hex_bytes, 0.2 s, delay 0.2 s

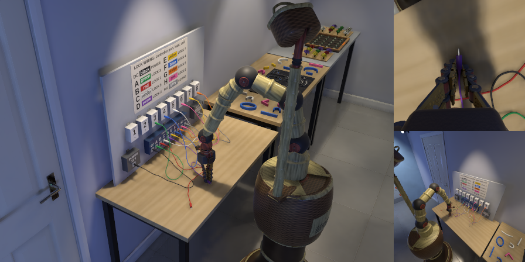R 72 1433 1756, 5 100 -5, -80 1 -61, 11. Base. Camera 1453, 1 54 84, 100 -1 0

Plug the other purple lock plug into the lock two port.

7C881270B7F2817875FF8800800800
